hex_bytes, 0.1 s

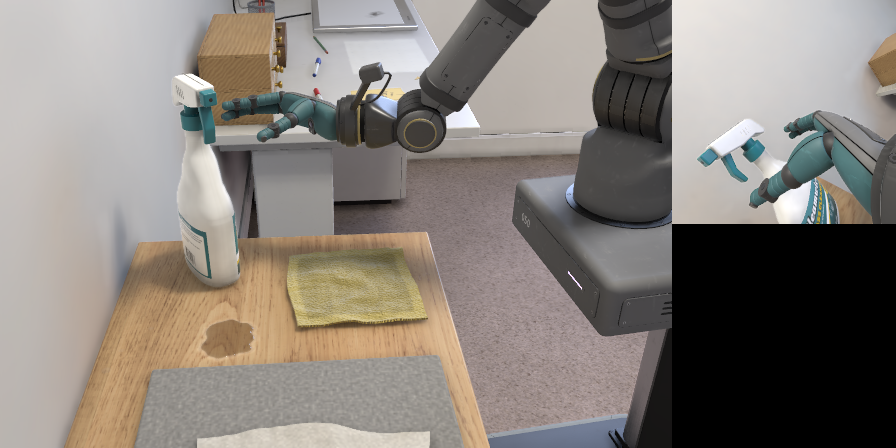R -116 345 849, -85 5 -52, -52 -2 85, 81, tips 13 -10 103, 18 89 104, 4 89 106. Camera 549, -1 50 86, 100 2 0

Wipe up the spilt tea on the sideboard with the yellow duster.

78581C7FB7E970E7AA000800800800800800800800800800
